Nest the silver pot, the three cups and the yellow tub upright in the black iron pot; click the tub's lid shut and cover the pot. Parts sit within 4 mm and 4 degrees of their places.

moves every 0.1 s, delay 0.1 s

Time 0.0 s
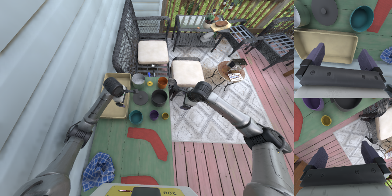C566 R556652310492599514529489595094e620615249 L456656314508600505487506401094e405642254

hold
B504500497
B515500489
B530500478
B543501468
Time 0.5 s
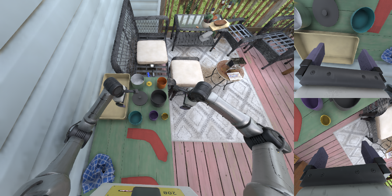C566 R555652309492599514529489595094e620615250 L456656313508600505487506401094e405642254

B554502460
B560503456
B562506454
B559508456
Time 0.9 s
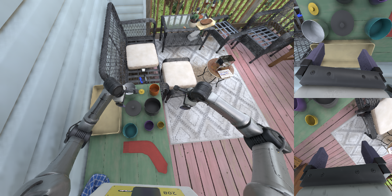C566 R556651310492599514529489595094e620615249 L456656314508600505487506401094e405642253

B552508461
B542508468
B529506478
B514503489
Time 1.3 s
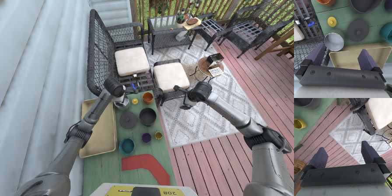C566 R555651310492599514529489595094e620615249 L456655314508600505487506401094e405643253

hold
hold
hold
hold
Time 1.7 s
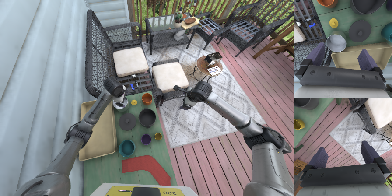C566 R555652310492599514529489595094e620615249 L456656314508600505487506401094e405642254

hold
hold
hold
L498502500501497498478e494499498
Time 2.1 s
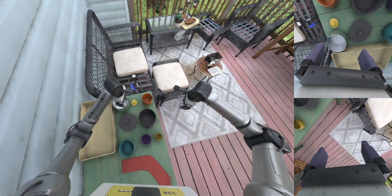C566 R556652310492599514529489595094e620615249 L456656314508600505487506401094e405642254

L496505500502493496500
L494509500503488494500
L493511500504485493500
L492511500504485492500
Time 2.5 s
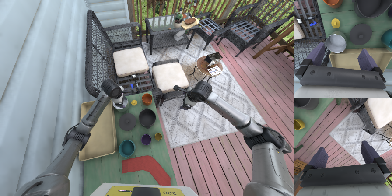C566 R556651310492599514529489595094e620615249 L454659314515598511504511401094e403645248

L491510500504485492500
L491511501505484492500e495508477
L492511501505484492500
L491511501504484492500
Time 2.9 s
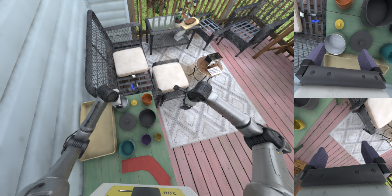C566 R556652310492599514529489595094e620615249 L450663314522595522527515405085e401649238

L492511500504484492500
L492511500505484492500
L492511500505485492500
L491511501504485492500
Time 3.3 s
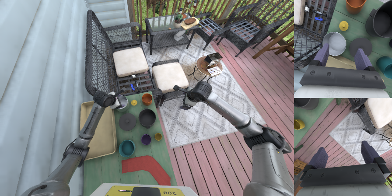C566 R556652310492599514529489595094e620615249 L447668314527590533550516415072e402653228

L491510501504484492500
L490510501505484492500
L491511501505484492500
L491511501504484492500e517510478
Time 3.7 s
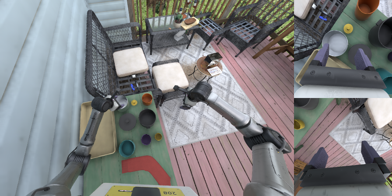C566 R555652310492599514529489595094e620615249 L442672315528584546570514430072e406656219

L492510501504484492500e528512478
L493509501505485492500e537512478
L494508502505484492500e541510481
L494508502504484492500e543507484
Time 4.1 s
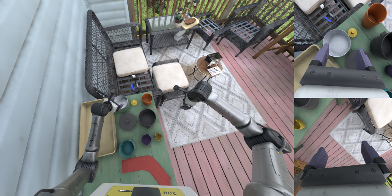C566 R556651310492599514529489595094e620615249 L439676315526578557586508449072e420661210

L494508503504484492500e545505487
L495509503504485493500e544503491
L495513505504487494500e542501495
L495522510502492496500e531499504
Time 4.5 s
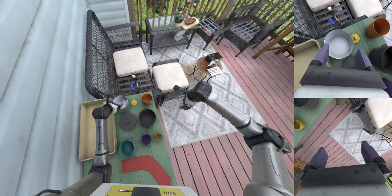C566 R556652310492599514529489595094e620615249 L437680317521571567595501469072e438662206

L497530515501497499500e514499511
L499526515
L500518511
L501509506
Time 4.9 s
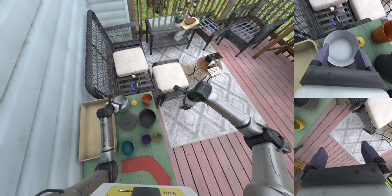C566 R555652310492599514529489595094e620615249 L436691322520571568596500471072e442662211

L501504503
hold
hold
hold
L502505504
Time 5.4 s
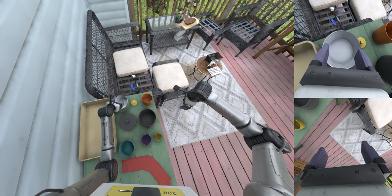C566 R555652310492599514529489595094e620615249 L436692323520571568596500471072e442662211

L503511508
L504514510
L504515510
L503513509
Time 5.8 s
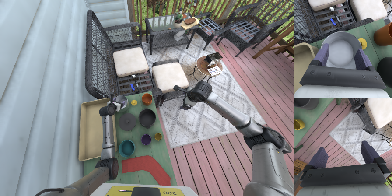C566 R556652310492599514529489595094e620615249 L438696326520571568596500471072e442662215

L502510508500500499522
L501507505
L500504503500500500500
L501502501
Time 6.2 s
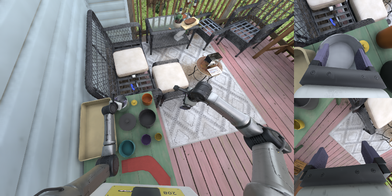C566 R555652310492599514529489595094e620615249 L438700329521571568596499471075e442661217

hold
hold
hold
hold
hold
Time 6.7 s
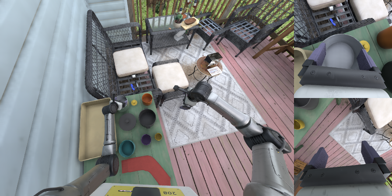C566 R555652310492599514529489595094e620615249 L439701329520571568596500471088e442661218

L500488500
L500474500
L499459501e501500500
L501450500e501500502
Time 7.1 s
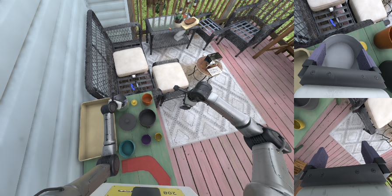C566 R556652310492599514529489595094e620615249 L439691329521571568596500471088e443661217

L505447498e505499503
L513451494500501500500e510498502
L527465486500506500500e510499495
L539479479500511500500e510501487
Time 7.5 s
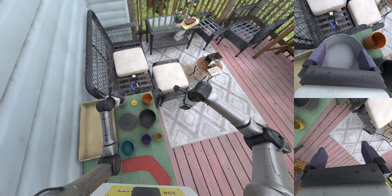C566 R556652310492599514529489595094e620615249 L444672326523571567595500468088e446661217

L546491474500513500500e511501480
L549497472500513500500e513500477
L550500472500513500500e513499477
L549500472500513499500e513499478
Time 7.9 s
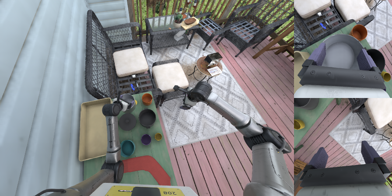C566 R556652310492599514529489595094e620615249 L464670315534571561587500451088e451661209

L549499472500513499500e510499480
L548499472500513500500e500500482
L548499472500512500500e495500485
L546500473500512500500e500499487
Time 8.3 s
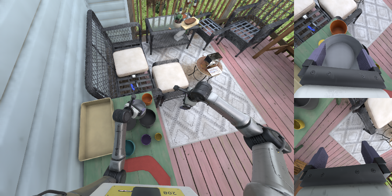C566 R555652310492599514529489595094e620615249 L485669303545571554577500436088e453661201

L539502477500511499500e504499489
L530503483500509499500e504499492
L518508490e502499494
L509512495
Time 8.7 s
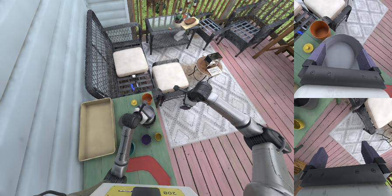C566 R556652310492599514529489595094e620615249 L498671296551571549569500427089e455660197

L503510498
L501504499
hold
hold
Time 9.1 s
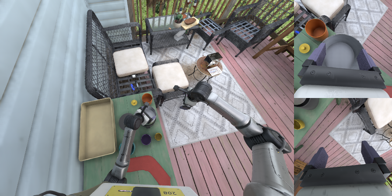C566 R555652310492599514529489595094e620615249 L499674295552571549569500427089e455660196

L500505500500501500500
L500511501
L499516501
L499520500
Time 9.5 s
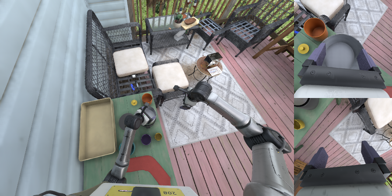C566 R555652310492599514529489595094e620615249 L499678296552571548568500427089e454660196

L500526499
L500531499
L500533500e492502500
L499532500e492502501
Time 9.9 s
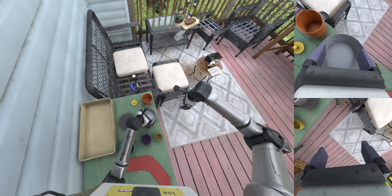C566 R556652310492599514529489595094e620615249 L499690296552571548568500427089e452660195

L499526500e495501501
L500519500e497500501
L500511500
L500506500
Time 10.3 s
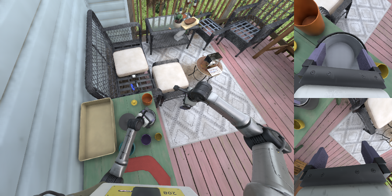C566 R556652310492599514529489595094e620615249 L499699296552571548568500427089e450661196

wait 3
L500500500500500500490
L500499500500500500490
L500499500500500500490
hold
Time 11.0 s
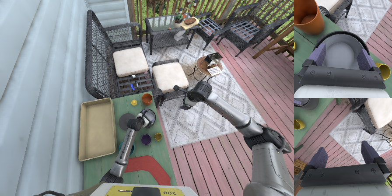C566 R556652310492599514529489595094e620615249 L499700296552571548568500427089e450661196

hold
hold
hold
hold
L500488499
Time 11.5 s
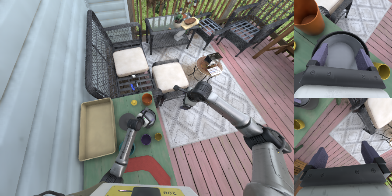C566 R555652310492599514529489595094e620615249 L499699296552571548568500427079e450661196

L499475498500500500475
L495465492
L489464484500498500500e498498482
L481475471500495500500e495495466
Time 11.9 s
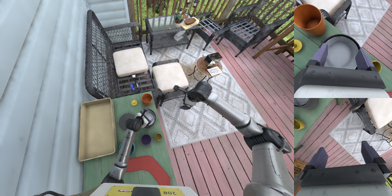C566 R556652310492599514529489595094e620615249 L497686292551571549569500428076e451660191

L474489460500492500500e493490452
L471497454500490500500e491485444
L470499454500491500500
L470500454500491500500
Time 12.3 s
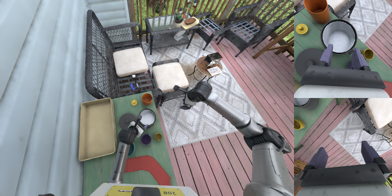C566 R556652310492599514529489595094e620615249 L485683274545571555577500437054e448654169

L470500454500491500500
L470500454500492500500e486470448
L470499455500492501500e484467451
L470499455500491501500e485462453
